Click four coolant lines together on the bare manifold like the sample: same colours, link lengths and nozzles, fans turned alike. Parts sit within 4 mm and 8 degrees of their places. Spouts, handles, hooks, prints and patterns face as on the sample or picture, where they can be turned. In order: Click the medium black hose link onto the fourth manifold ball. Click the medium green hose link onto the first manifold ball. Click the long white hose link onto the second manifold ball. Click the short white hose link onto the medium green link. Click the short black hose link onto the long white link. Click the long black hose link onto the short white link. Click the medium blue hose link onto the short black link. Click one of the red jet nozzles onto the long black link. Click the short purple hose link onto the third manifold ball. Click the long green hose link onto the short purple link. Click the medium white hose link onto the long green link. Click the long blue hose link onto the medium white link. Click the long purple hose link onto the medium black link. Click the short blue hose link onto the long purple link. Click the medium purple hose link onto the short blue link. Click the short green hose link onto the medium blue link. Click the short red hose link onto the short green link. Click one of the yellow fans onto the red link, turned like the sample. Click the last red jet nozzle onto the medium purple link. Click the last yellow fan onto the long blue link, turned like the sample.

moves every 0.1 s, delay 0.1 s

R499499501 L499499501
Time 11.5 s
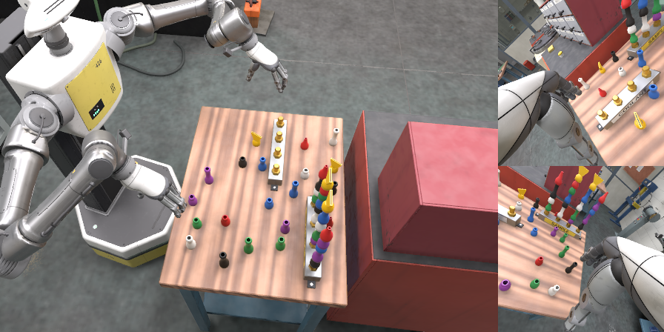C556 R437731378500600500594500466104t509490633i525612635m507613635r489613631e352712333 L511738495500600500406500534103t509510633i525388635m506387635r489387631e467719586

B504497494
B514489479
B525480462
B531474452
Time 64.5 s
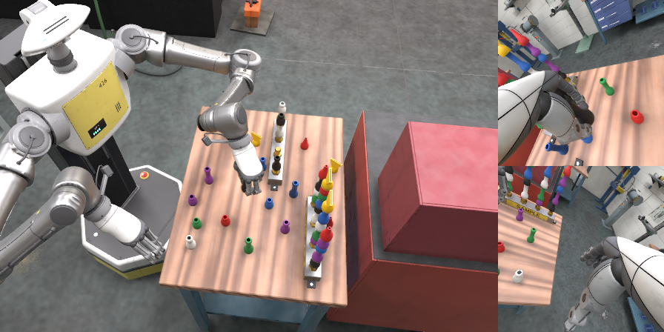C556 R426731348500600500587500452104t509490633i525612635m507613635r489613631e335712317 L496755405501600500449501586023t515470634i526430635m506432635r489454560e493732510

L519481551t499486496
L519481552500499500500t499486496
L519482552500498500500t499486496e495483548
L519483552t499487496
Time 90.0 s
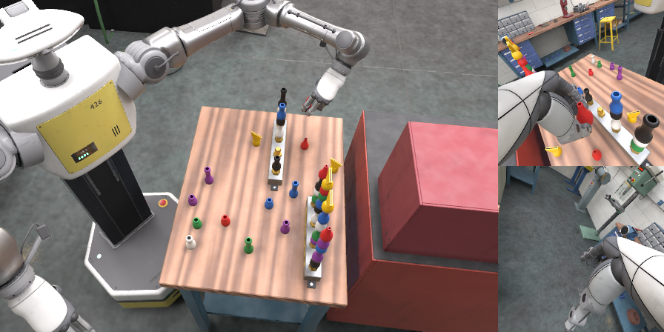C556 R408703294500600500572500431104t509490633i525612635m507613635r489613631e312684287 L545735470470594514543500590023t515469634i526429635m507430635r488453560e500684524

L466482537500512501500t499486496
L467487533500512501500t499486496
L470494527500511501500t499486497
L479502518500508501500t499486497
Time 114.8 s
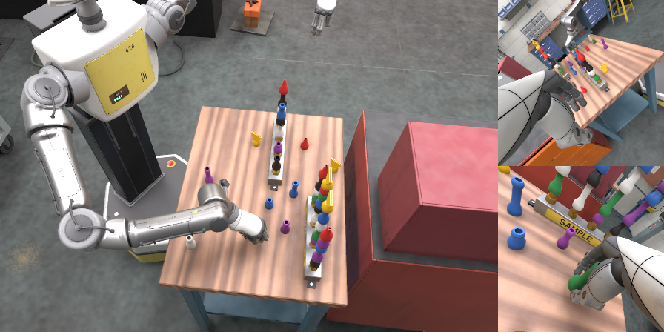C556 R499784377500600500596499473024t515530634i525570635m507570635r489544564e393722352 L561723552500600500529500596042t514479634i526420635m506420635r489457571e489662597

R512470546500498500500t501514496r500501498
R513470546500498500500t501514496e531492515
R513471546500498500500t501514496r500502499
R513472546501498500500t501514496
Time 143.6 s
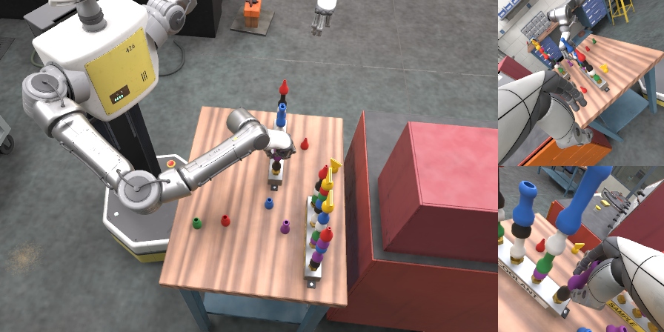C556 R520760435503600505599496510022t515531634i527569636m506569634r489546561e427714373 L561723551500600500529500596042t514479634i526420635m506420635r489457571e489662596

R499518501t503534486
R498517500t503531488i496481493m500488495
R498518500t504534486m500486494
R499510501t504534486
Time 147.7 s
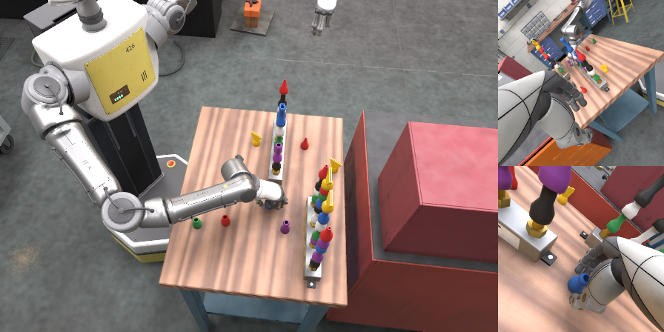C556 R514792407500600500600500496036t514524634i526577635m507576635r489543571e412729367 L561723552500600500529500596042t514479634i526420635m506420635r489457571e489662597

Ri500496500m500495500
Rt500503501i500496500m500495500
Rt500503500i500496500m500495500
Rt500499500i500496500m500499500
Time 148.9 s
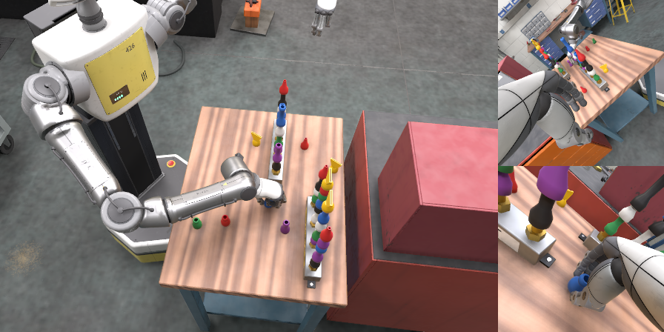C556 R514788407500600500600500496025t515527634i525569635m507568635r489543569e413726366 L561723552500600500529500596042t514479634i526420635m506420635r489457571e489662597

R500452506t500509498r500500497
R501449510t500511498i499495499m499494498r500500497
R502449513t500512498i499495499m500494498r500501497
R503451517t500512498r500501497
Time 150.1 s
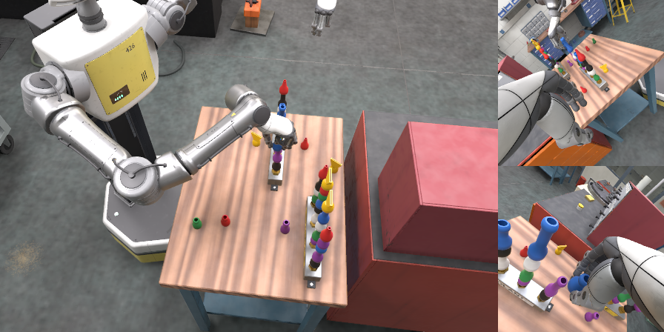C556 R520738431500600500600500496024t515528634i526568635m507568636r489547560e430698374 L561723552500600500529500596042t514479634i526420635m506420635r489457571e489662597

R500506505t500513497
Rt500513496
Rt500514496
R498499501t500513497
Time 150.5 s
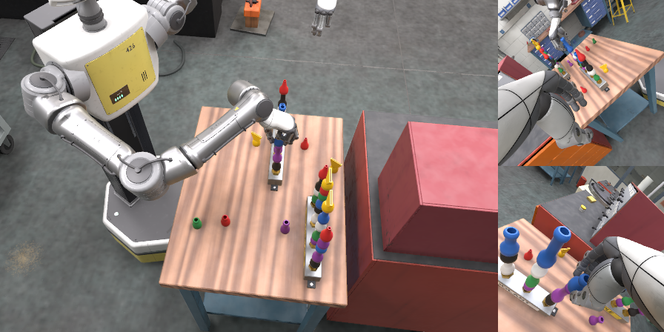C556 R521739435500600500600500496024t515528634i526568635m507568636r489547560e432699376 L561723551500600500529500596042t514479634i526420635m506420635r489457571e489662596

Rt500517496i499492498m499491496
R499503501t502528491i498486496m499486494r500499501
R499506500501500499500t503533488i497484494m499483492
R498509500t503535487i497482494m499482492
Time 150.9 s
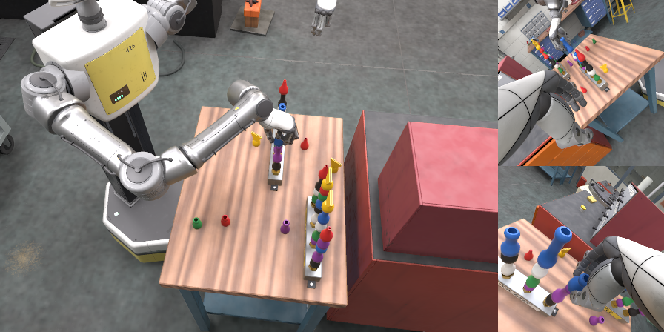C556 R521740435500600500600500496023t515528634i526567635m506568635r489547561e432699376 L561723552500600500529500596042t514479634i526420635m506420635r489457571e489662596

R498511500t503535487r500501499
R498514500501500500500t503534487
R499517500t503535487
R498517500t502535487e500514503
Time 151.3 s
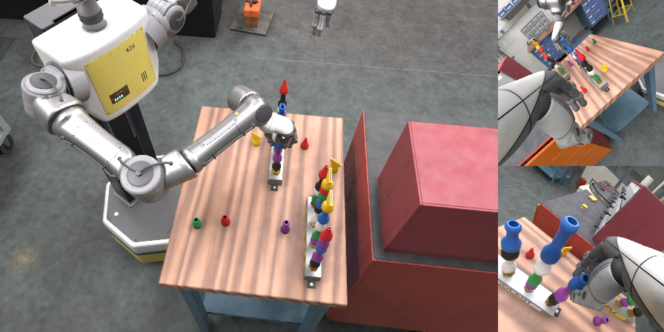C556 R521744435501600501600500496021t515529634i526566635m505567635r489547560e431702376 L561723552500600500529500596042t514479634i526420635m506420635r489457571e489662596

R498518500t504535486
R499510500t504535486
R499502500t504534487
R499501500t504534487
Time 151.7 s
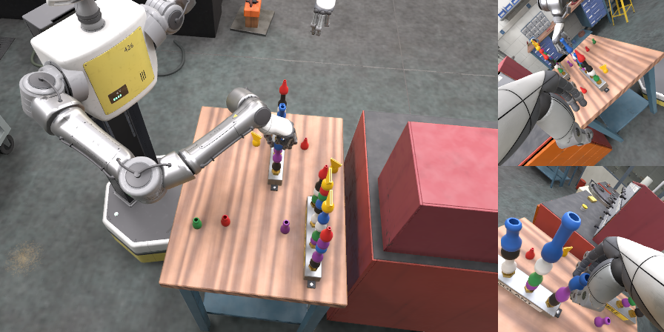C556 R521745435501600502600499496021t515529634i526566635m505567635r489547560e431703376 L561723552500600500529500596042t514479634i526420635m506420635r489457571e490663597

Rt504535487
Rt504535487
Rt504535487
R498502500t504535486
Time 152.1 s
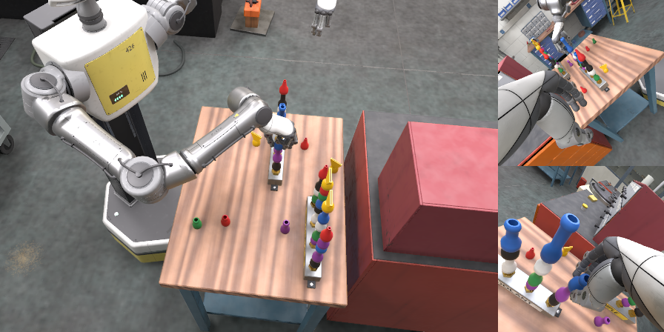C556 R521745435501600502600500496021t515529634i526566635m505567635r489547560e431703376 L561723552500600500529500596042t514479634i526420635m506420635r489457571e489662597

R498499500t504535486
R498497500t503527491i497487495m500487494
R498498500t501509498i499496499m500495498
R498499500t500499500i500501500m500500499
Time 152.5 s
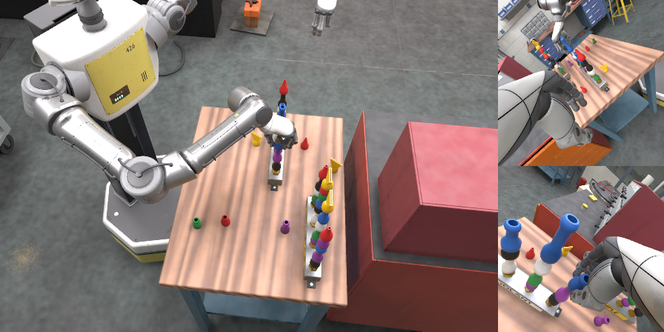C556 R521745435500600501600500496022t515529634i526566635m505567635r489547560e431703376 L562723552500600500529500596042t514479634i526420635m506420635r489457571e489662597

R498497500499500500500m500501500
R498496499498500500500
R499498491499501500500t500500499i500501500m500501500
R501502480499503500500t500498500i500502500m500502500
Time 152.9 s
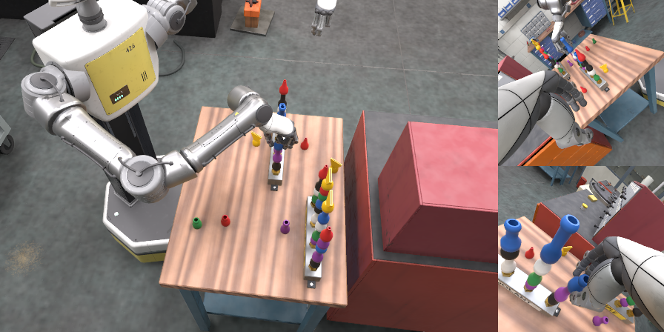C556 R521744435500600500600500496026t515527634i526569636m505569636r489547560e432702376 L561723552500600500529500596042t514479634i526420635m506420635r489457571e489662596

R502511467500505500500t499495500i500508500m500507500r500499503
R502519460500506500500t499493500i499511499m501510500r500497507
R503525455500506500500t499496500i499509500r500497507e487516489
R503527455500506500500t500499500r500498507e487520491
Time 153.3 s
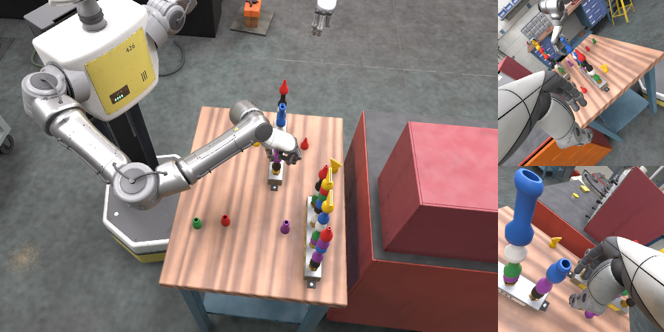C556 R522750421500600500599500489040t514521634i526578635m505577635r489545565e428704372 L561723551500600500529500596042t514479634i526420635m506420635r489457571e489662596

R503528455500506500500i500501500m501502500r500499505e488517492
R503529456500506499500e489515493
R503530455500507499500e489515494
R503530457500507499500e492515497
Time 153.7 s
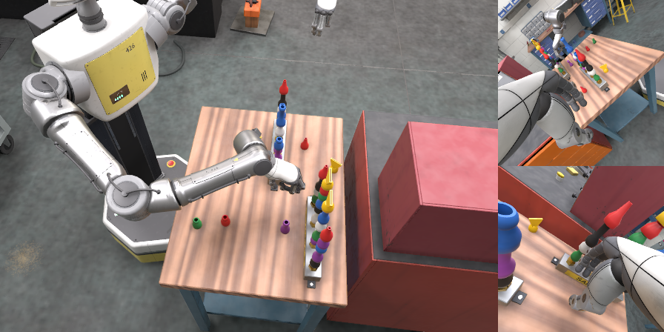C556 R524762402500600500598500481042t514521634i526580635m507580635r489543571e422710367 L561723552500600500529500596042t514479634i526420635m506420635r489457571e489662596

R503527462499506500500e494514500
R502525467499505500500
R501520477499504499500
R500515485500503499500
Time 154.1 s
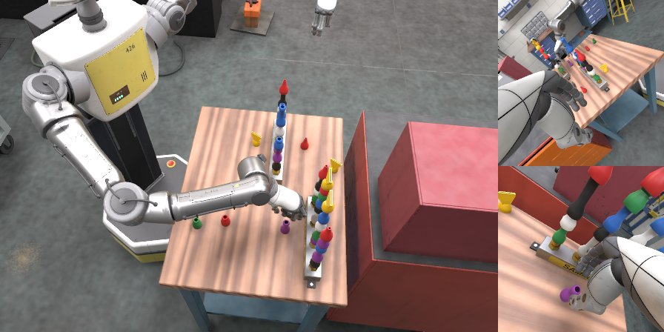C556 R526773387500600500596500473042t514521634i526580635m507580635r489543571e419716366 L561723552500600500529500596042t514479634i526420635m506420635r489457571e489662596

R499507493
hold
hold
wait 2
R499515499
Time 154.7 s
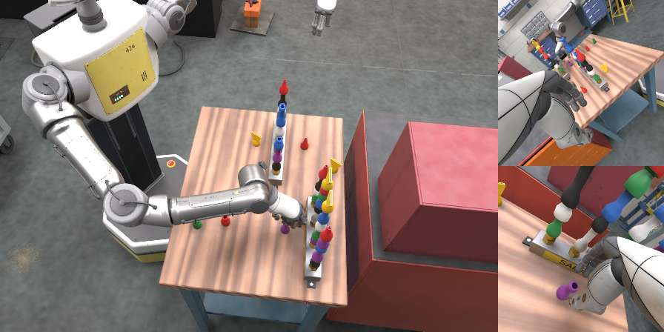C556 R526777385500600500596500471042t514521634i526580635m507580635r489543571e418718366 L561723552500600500529500596042t514479634i526420635m506420635r489457571e489662596

R499530498
R499537498
R499532499t500501500i500499500m500498500
R498521500499500500500t501505500i500495500m500495500
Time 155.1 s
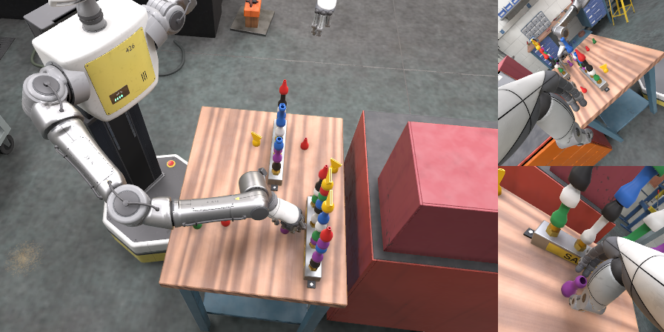C556 R527786384500600500596500471042t514521634i526580635m507580635r489543571e418723369 L561723552500600500529500596042t514479634i526420635m506420635r489457571e489662597

R498509501m500495500
R498501500i500495500m500495500
Rt500503500i500495500m500495500
Rt500503500m500495500
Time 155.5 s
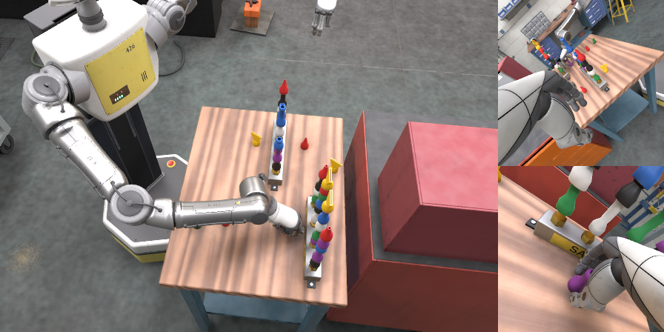C556 R527792384500600499596500471033t515526634i526575635m507575635r489543571e419725370 L561723552500600500529500596042t514479634i526420635m506420635r489457571e489662596

Rt500503500i500495500m500495500
Rt501503500i500495500m500495500
Rt500499500i500495500m500495500
Rt500503499i499499499m500499499
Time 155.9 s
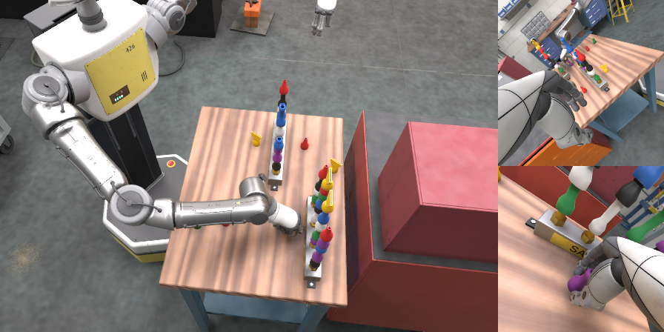C556 R526793384500600499596500471026t515528634i526570636m507569636r489543571e419725370 L561723552500600500529500596042t514479634i526420635m506420635r489457571e489662597

Rt501510498i499498499m500497498r500501498
Rt502517496i499497498m500496497r500500497
R499497501t501515497i499495499m500494498r500500497
R498488505t501514497i499493499m500493498r500500497
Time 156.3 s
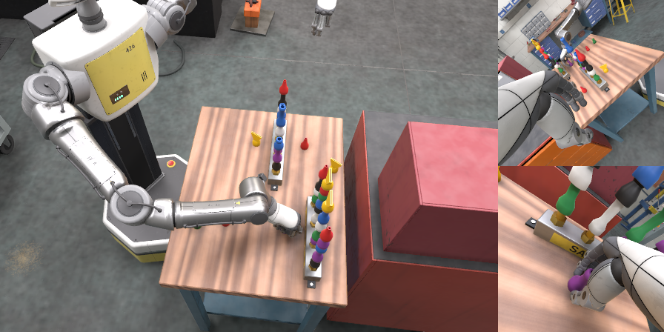C556 R526793384500600499596500471024t515529634i525570635m507569635r489544569e419725370 L561723552500600500529500596042t514479634i526420635m506420635r489457571e489662597

R497478510500499500500t501513497i499492498r500500497
R496467517500498500500t501512497r500500497e502489497
R496460524500498500500t501513497m499493497r500501497
R496454528500498500500t501513497i499493498r500501497
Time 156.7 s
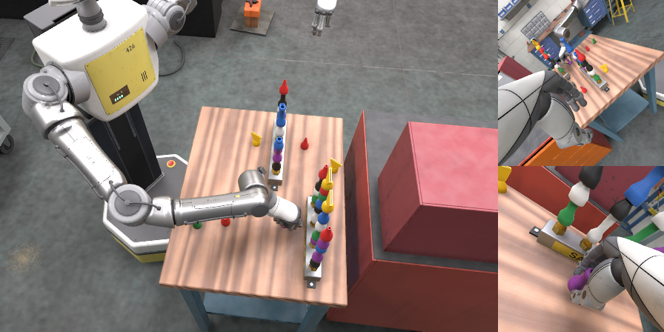C556 R526785388500600499596500472023t515530634i526569635m507568636r489544566e418722369 L561723552500600500529500596042t514479634i526420635m506420635r489457571e489662597

R495453530500497500500t501513497r500501497
R495453532t501514496r500501497
R495453533501498500500t501514496
R495453533501497501500t501514496r500501498e514478507
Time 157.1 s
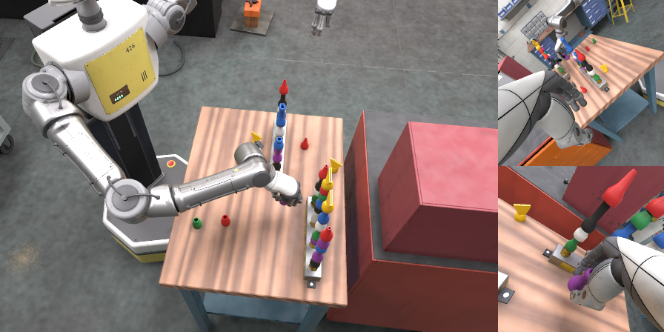C556 R525766400501600499597499475023t515529634i526569635m506568635r489545562e421713367 L561723552500600500529500596042t514479634i526420635m506420635r489457571e489662597

R495454533500497501500t500513496r500501499e514480509
R495454534500497501500t500513496
R495455534500498500500t500513497
R494456536500498500500t500513497
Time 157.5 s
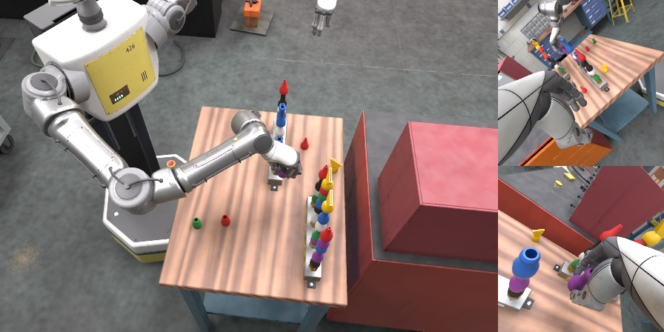C556 R523747414500600499598500479023t515529634i526569635m506568635r489546560e426703370 L561723552500600500529500596042t514479634i526420635m506420635r489457571e489662597

R494459537500497500500t500513497
R494466536t500514497
R495476532501498500500t500514497
R496494522t500514497
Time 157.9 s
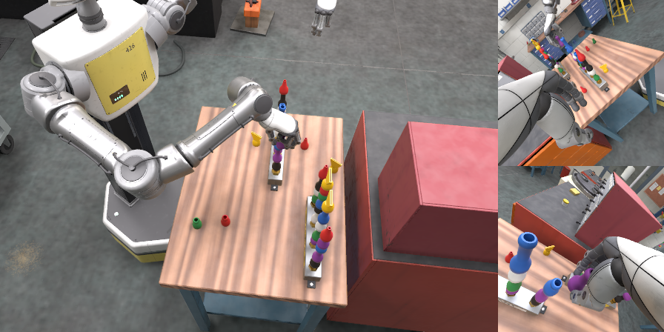C556 R521731429500600499598499482023t515529634i526569635m506568635r489546560e432693375 L561723552500600500529500596042t514479634i526420635m506420635r489457571e489662597

R497507510500499500500t500514497
R497510503t500514496
Rt500514496
Rt500514496
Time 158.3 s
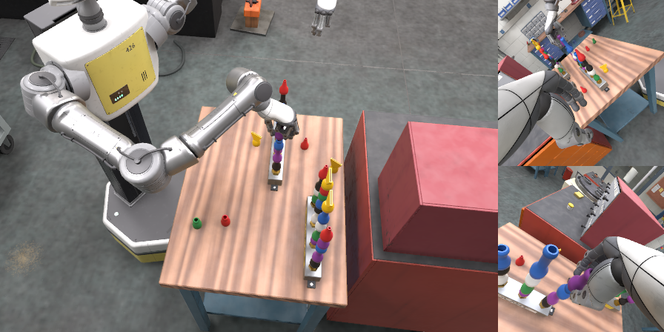C556 R521731435500600499599500483023t515529634i526569635m506568635r489546560e434692378 L561723552500600500529500596042t514479634i526420635m506420635r489457571e489662597

Rt500513496
R499499500t500517495i499492497m500492497
R499502499501500500500t501528491i498486496m500487495r500500501e501509502
R498506499502500500500t502533487i498484494m500484493e500512501
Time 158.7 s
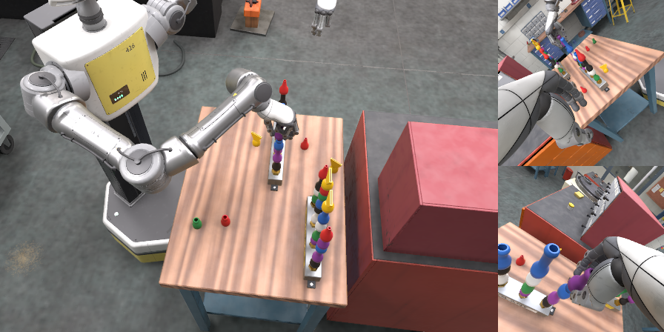C556 R521731435500600499599500483023t515529634i526569635m506568635r489546560e434693378 L561723552500600500529500596042t514479634i526420635m506420635r489457571e489662596

R498509499t502534487i497483494e500510501
R498511499t502534487i497482494m499483493
R498515500t502534487r500500499
R499517500t502534487
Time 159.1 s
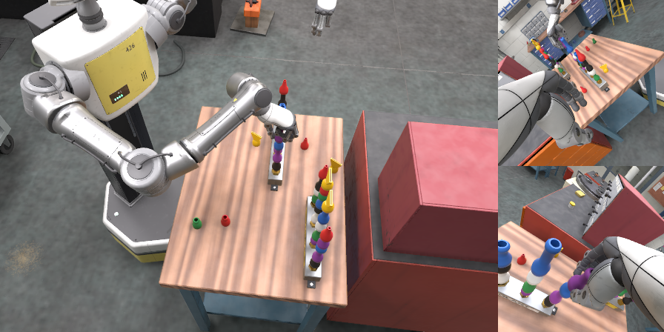C556 R521735435500600501599500483022t515530634i526569635m507568635r489546561e433697377 L561723552500600500529500596042t514479634i526420635m506420635r489457571e489662597

R498516500t502534486
R498517499t504534486m500484492
R499510499t504534487
R499502499t504533487
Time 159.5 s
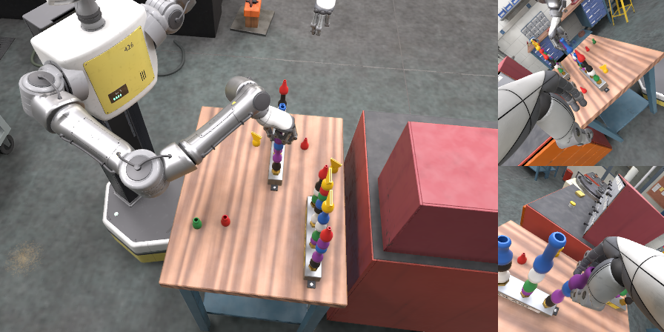C556 R520738435501600501599499483021t515531633i526569635m506567635r489546560e433698377 L561722552500600500529500596042t514479634i526420635m506420635r489457571e490662597

R499499500t504533487
Rt504534487
Rt504534487i497483494
Rt504534487
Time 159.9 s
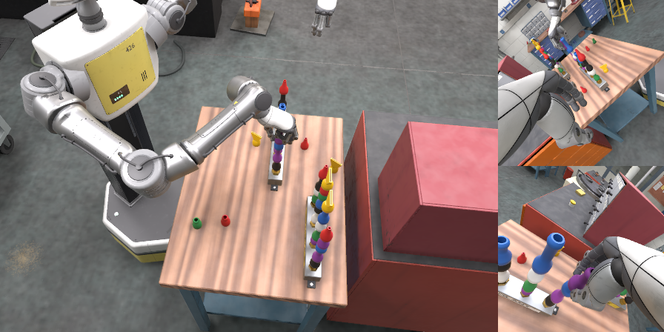C556 R521737435500600501599500483021t515530633i526569635m507567635r489546560e433697377 L561723552500600500529500596042t514479634i526420635m506420635r489457571e489662597

Rt504534487
R499498500t504534487
R498497500t503526491i498487496m499487495
R498498500t501509498i499495499m500495499
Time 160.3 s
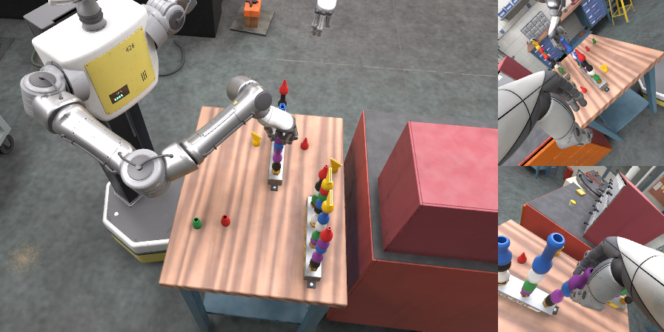C556 R521737435500600501599500483022t515530634i526569635m507567635r489546560e433697377 L561723552500600500529500596042t514479634i526420635m506420635r489457571e489662597

R498499500t500499500i500501500m500501500
R498497500
R498493500499500500500i500501500
R499484500499499500500t500500499i500501500m500500499
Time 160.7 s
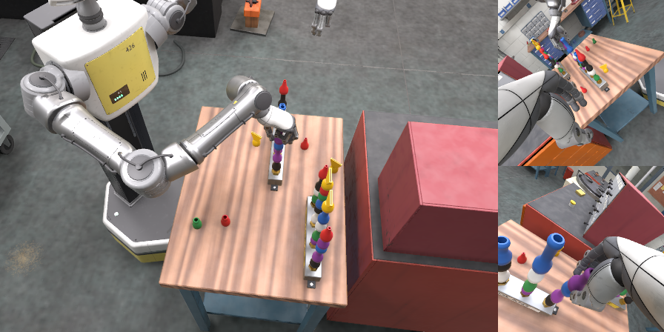C556 R521737435500600501599500483026t515528634i526571636m507570636r489546560e433697377 L561723552500600500529500596042t514479634i526420635m506420635r489457571e489662597

R498473500t500498499i500502499m500502499
R494463498500499500500t499494500i500506500m500508500r500499503e501484500
R489458494500499500500t499493501i499508500m500510500r500498506
R475471484500498500500r500498508
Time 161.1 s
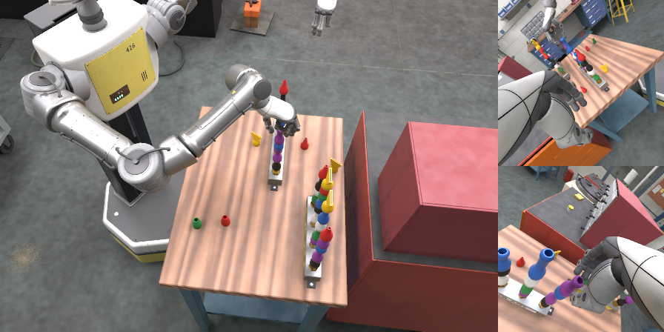C556 R520725434500600500599500485033t514525633i526575635m507574635r489546561e433691377 L561723552500600500529500596042t514479634i526420635m506420635r489457571e489662596

R461489474500498500500r500498507
R453507468r500499505
R453515468500498501500r500500503e463517466 Le502508502
R455521470500498501500
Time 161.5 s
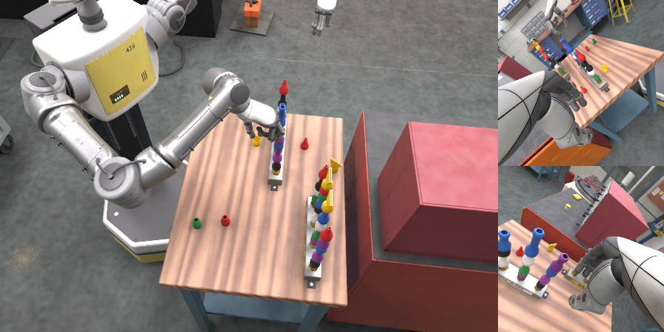C556 R504722424501600500599499487042t514521634i525579635m507579635r489543570e423689366 L561723551500600500529500596042t514479634i526420635m506420635r489457571e489662596

R456525472500498501500r500500501
R457529472500498501500
R458530472500498501500
R458532473
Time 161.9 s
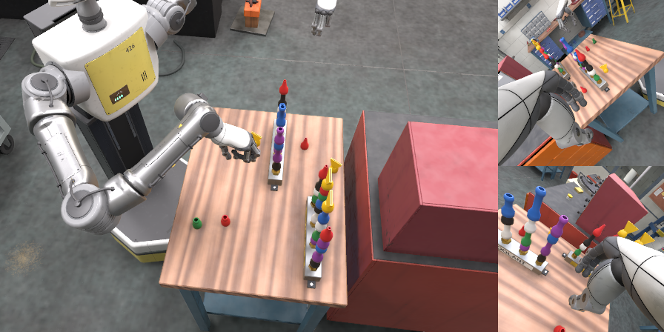C556 R487732412501600500599499490042t514521634i525579635m507579635r489543571e405697353 L561723552500600500529500596042t514479634i526420635m506420635r489457571e489662597

R459533474500498501500
R461534474e451522485
R462535475500498501500
R464538476
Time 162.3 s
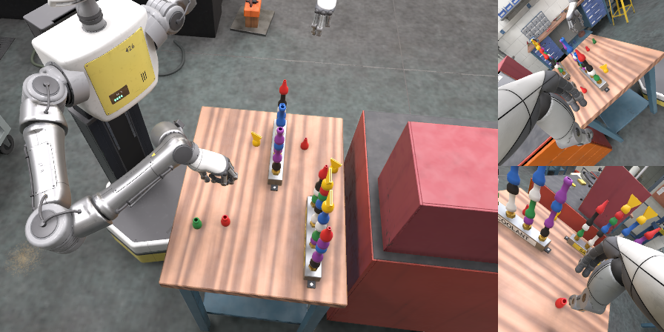C556 R471746401500600500600500492042t514521634i525579635m507579635r489543571e384705345 L561723552500600500529500596042t514479634i526420635m506420635r489457571e489663597

R466540478501498500500
R468542479
R471544482500498500500
R479544487
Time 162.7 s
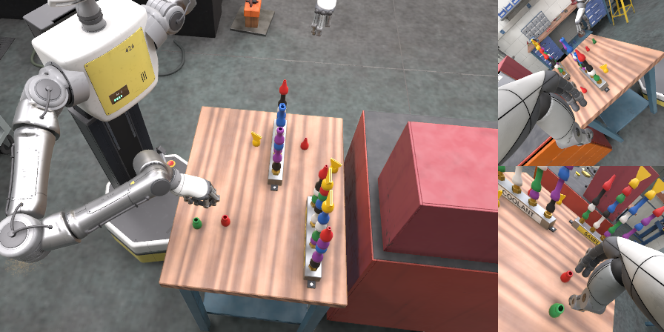C556 R457764392500600500600500495042t514521634i525579635m507579635r489543571e363712342 L561723552500600500529500596042t514479634i526420635m506420635r489457571e490663597

R487541492500499500500
R494532496500499500500
R498522498
R499511500
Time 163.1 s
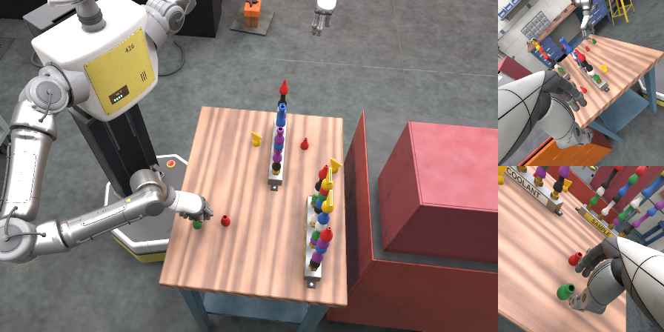C556 R453779389500600500600500497042t514521634i525579635m507579635r489543571e354718343 L561723552500600500529500596042t514479634i526420635m506420635r489457571e490663597

R499504500500500500500
hold
hold
R499509500
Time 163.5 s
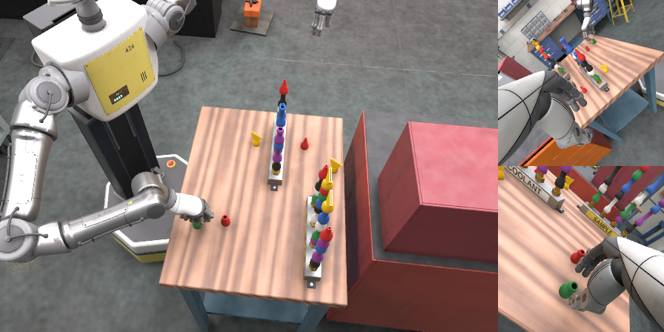C556 R453781389500600500600500497042t514521634i525579635m507579635r489543571e354720344 L561723552500600500529500596042t514479634i526420635m506420635r489457571e490663597

R499520500
R498525499
R498522499t500502500i500498500m499499500
R498515500t501505500i500495500m499496500
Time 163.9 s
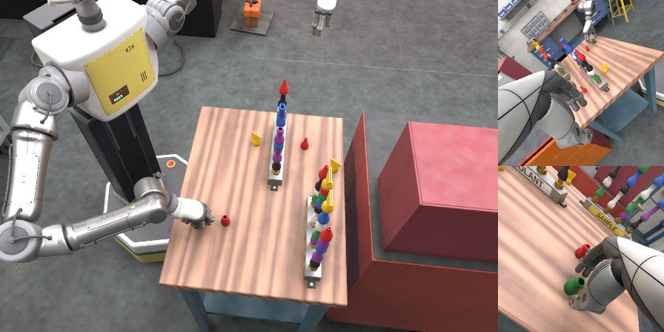C556 R453789389500600500600500497042t514521634i525579635m507579635r489543571e354723345 L561723552500600500529500596042t514479634i526420635m506420635r489457571e490663597

R499507500
Rt501505500i500495500m500496500
Rt501504500i500495500m500496500
Rt501504500i500495500m500496500
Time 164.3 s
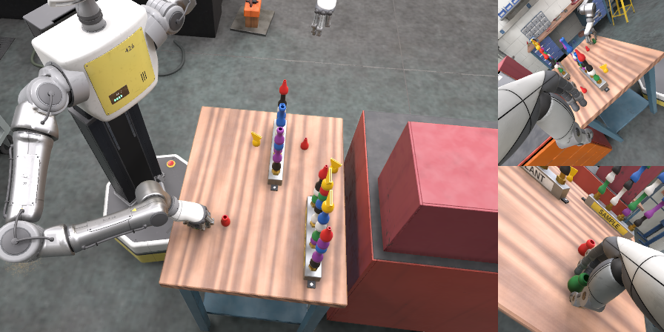C556 R453792389500600500600500497032t515527634i525574635m507575635r489543571e354726346 L561723552500600500529500596042t514479634i526420635m506420635r489457571e490663597

Rt501504500i500495500m500496500
Rt500499500i500499500m500496500
Rm500496501
Rm500496501
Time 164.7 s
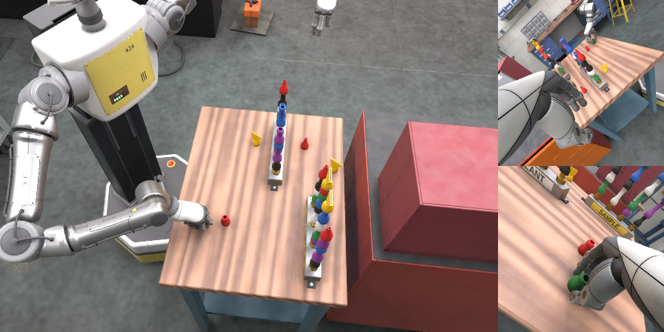C556 R453792389500600500600500497027t515527634i526571636m507570635r489543571e354726346 L561723552500600500529500596042t514479634i526420635m506420635r489457571e490663597

Rt500504500i500498500m500500499
Rt501509498i500496499m500499498r500500499
R499498500t501510498r500500497
R499488501t501508498i499496499m500497499
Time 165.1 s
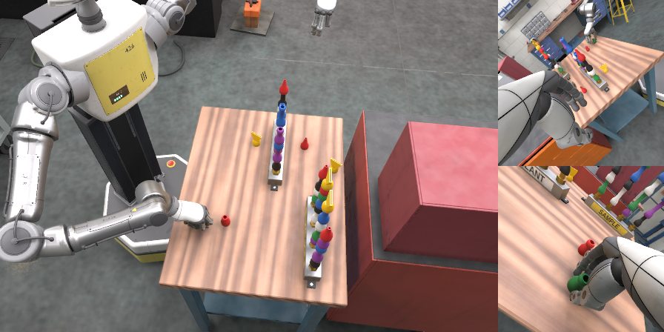C556 R453792389500600500600500497025t515528634i526570636m507570635r489543571e354726346 L561723552500600500529500596042t514479634i526420635m506420635r489457571e490663597

R499477503t500508498i499494498m500496499r500500497
R498469516t501509498r500500497
R496468531t501509498r500500497
R497471543t501510498m500496499r500500497
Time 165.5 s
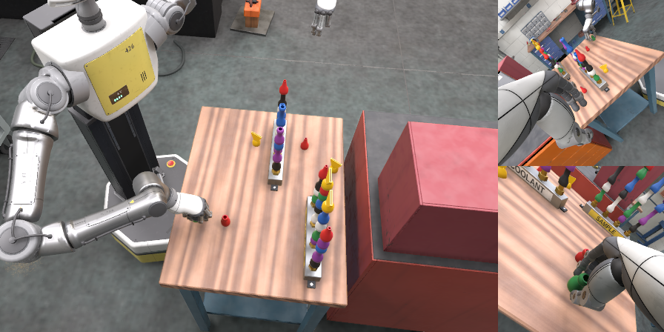C556 R453783393500600500600500497024t515529634i526570635m507569635r489543567e355723344 L561723552500600500529500596042t514479634i526420635m506420635r489457571e490663597

R498475549t501512497i499493498m500495498r500501497
R500478552t501513497r500501497e543515510
R502479553t501514497r500501497
R505480553t501514497i499492498m500495498r500501498
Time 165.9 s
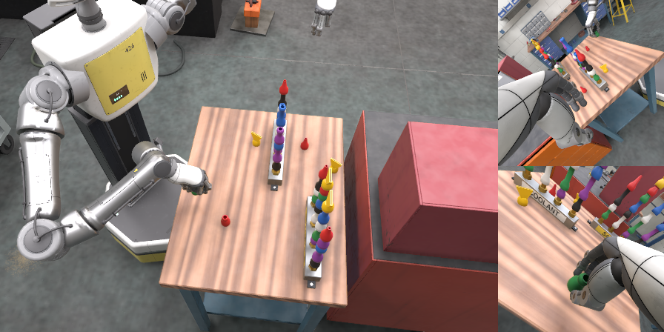C556 R453773414500600500600500497024t515529634i526569635m507569635r489544563e368725346 L561723552500600500529500596042t514479634i526420635m506420635r489457571e490663597

R508480553t501514496r500501498
R512479552t501514496r500501499
R515478551t501514496r500502499e566503534
R520477548t501513497e562499537
